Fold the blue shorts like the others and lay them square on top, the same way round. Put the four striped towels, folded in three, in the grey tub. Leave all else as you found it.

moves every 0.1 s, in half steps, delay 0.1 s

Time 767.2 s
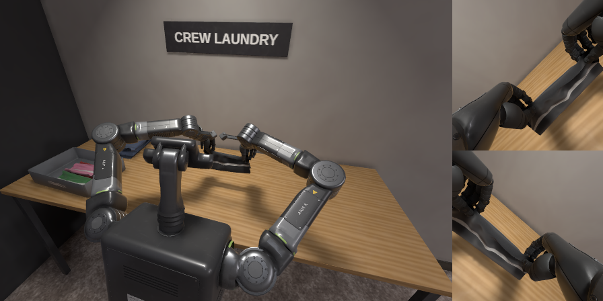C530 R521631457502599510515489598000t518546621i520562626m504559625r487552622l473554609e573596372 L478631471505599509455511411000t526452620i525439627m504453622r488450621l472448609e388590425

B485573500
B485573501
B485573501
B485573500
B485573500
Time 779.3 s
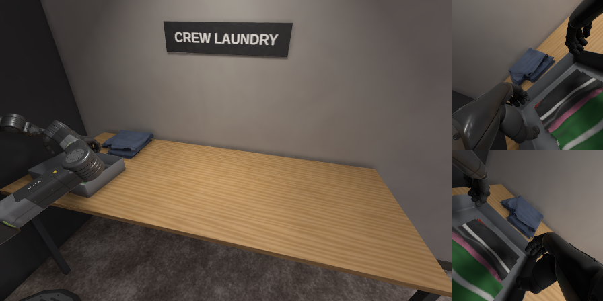C530 R326641478501600507514493599056t515512624i521582625m504583625r488583622l473585609e381601396 L279642492503600506456507410056t515488624i521418625m504417625r488417621l472415609e190596445

R505452515t500498500i500502500m500501500r500501500l500502500 L504450514t500502500i500499500m500499500r500499500l500498500
R505450515t500493500i500507500m500506500r500506500l500505499e485478502 L505452515t500507500i500494500m500493500r500494500l500495499e518482497
R505452515t500498500i500502500m500502500r500502500l500501500 L507452517t500502500i500498500m500498500r500498500l500499500e521480497
R505458515t500494500i500506500m500506500r500506500l500505498 L505458515t500506500i500494500m500494500r500494500l500495498
R504466514t500498500i500502500m500503500r500503500l500502499 L505464512t500502500i500498500m500499500r500498500l500498499
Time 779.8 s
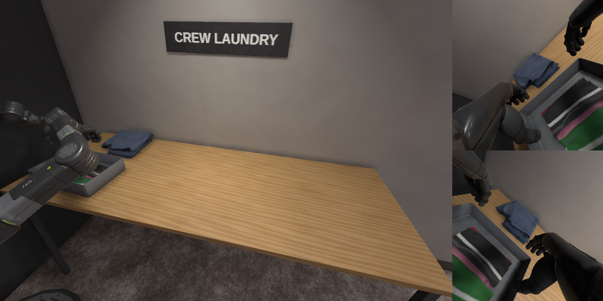C530 R328628483501600507514493599070t515504624i521590625m504589625r487590622l473591608e377596397 L281628497503600506456507410070t515496624i521411625m504410625r488410622l472409609e194592444

R502474510t500495500i500504500m500505500r500505500l500504498 L502474510t500505500i500495500m500496500r500495500l500496498
R503480505t500497500 L502480507t500503500i500497500m500497500r500497500
R502488501l499505498 L502488501
L501494498
hold
